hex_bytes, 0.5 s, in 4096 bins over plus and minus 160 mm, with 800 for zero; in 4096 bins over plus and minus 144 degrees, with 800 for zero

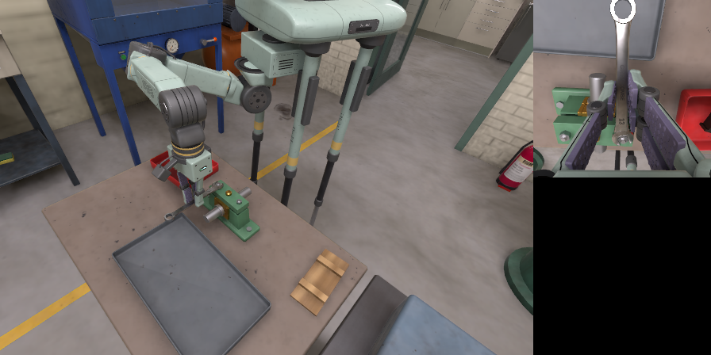R -131 515 460, 0 100 -1, -76 1 65, 13. Base. Camera 620, 6 69 73, 100 -8 0

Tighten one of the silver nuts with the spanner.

7809DF8057FF8009ACFFF800800800
